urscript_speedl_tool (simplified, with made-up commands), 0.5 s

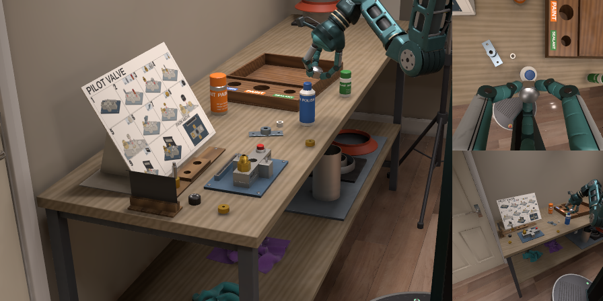R 235 614 1933, -26 93 26, 83 8 55, 27, tips 0 -20 153, 20 12 152, -19 11 152. Base. Camera 1636, -1 40 91, 100 3 0

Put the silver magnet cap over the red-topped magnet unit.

speedl(in_tool([-0.067, -0.179, -0.030, 0.18, 0.12, -0.65]), a=5)
rq_move(235)
set_thumb([0.000, 0.000, 0.000])
set_index([0.000, 0.000, 0.000])
set_middle([0.000, 0.000, 0.000])
set_base([0.000, 0.000, 0.000])
